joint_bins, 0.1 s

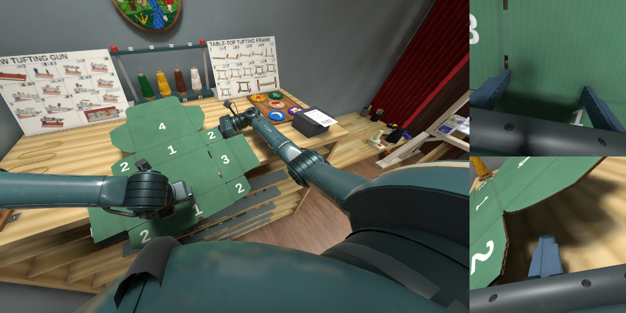R joints 49 20 -24 50 -81 73 -78, 638 -128 22, 26 91 -34, 96 -28 -3, 0. L joints 93 23 -110 125 -125 80 -71, 392 49 1, 44 0 -90, 1 -100 1, 100. Torso joints 346. Base. Camera 104 -32 426, 65 -28 -71, -39 -92 0

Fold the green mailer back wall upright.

129 127 128 126 128 128 127 0 132 130 132 123 135 126 120 232 128 128 128 128
